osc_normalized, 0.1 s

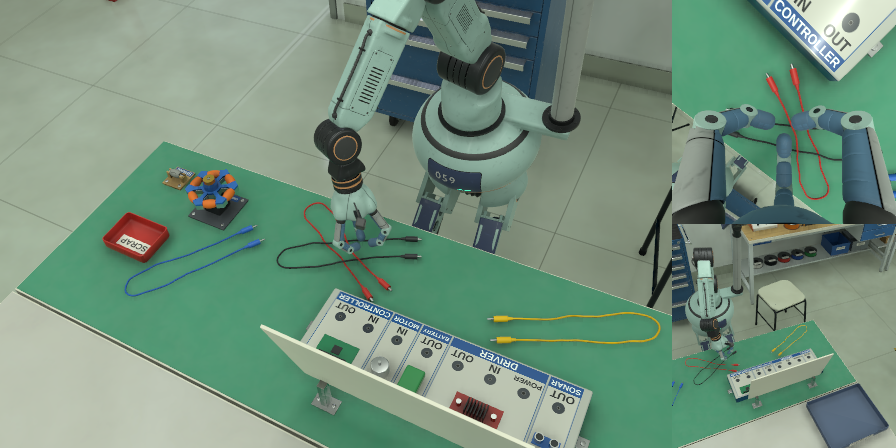R 442 -43 105, 15 23 -96, 19 -96 -20, 21, tips 0 -20 132, 15 9 132, -15 9 132. Base. Camera 1199 421 1191, -54 -38 -75, -48 87 -9

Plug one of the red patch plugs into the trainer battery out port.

[0.024, 0.005, -0.035, 0.036, 0.047, -0.193, 0.67, 0.000, 0.000, 0.000, 0.000, 0.000, 0.000, 0.000, 0.000, 0.000, 0.000, 0.000, 0.000]
